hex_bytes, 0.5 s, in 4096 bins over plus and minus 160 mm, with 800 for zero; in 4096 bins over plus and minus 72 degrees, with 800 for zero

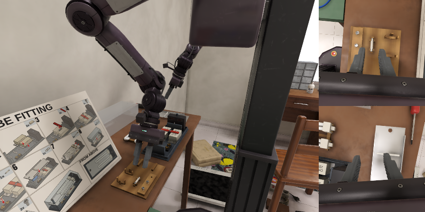R 50 300 984, -42 90 7, 15 0 99, 44. L -55 387 493, -19 88 -44, -92 0 40, 25. Base. Camera 454, 1 35 94, 100 -2 0

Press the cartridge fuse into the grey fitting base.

7FE8048008008008009A67F780092D802807801C4B800800800
